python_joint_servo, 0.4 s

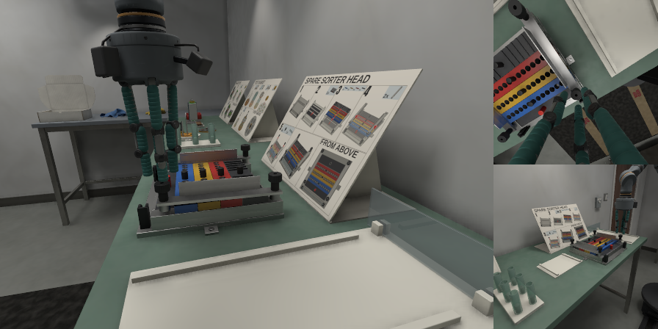R joints 19 -22 36 98 -14 53 -140, 598 -34 117, 1 0 -100, -77 -63 0, 34. Torso joints 813. Base. Camera 243 -291 248, 91 28 -30, 28 -96 -2
arm.servo_j([0.340, -0.389, 0.633, 1.716, -0.247, 0.917, -2.446])
arm.gripper.move(0.034)
torso.move(0.813)
base.move(0.000, 0.000, 0.000)

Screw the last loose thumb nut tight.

arm.servo_j([0.345, -0.392, 0.647, 1.726, -0.238, 0.886, -2.440])
